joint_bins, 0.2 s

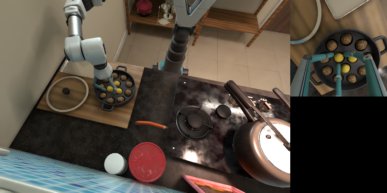R joints 82 70 -77 93 -95 92 87, 523 -392 47, 0 0 -100, -43 90 0, 40, tips 0 -26 199, 22 13 199, -24 14 199. Torso joints 293. Base. Camera 909 -160 759, -46 -4 -89, -13 99 2

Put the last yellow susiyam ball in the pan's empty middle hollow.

131 128 130 129 129 133 129 58 128 128 128 128 128 128 128 128 128 128 128 128 128
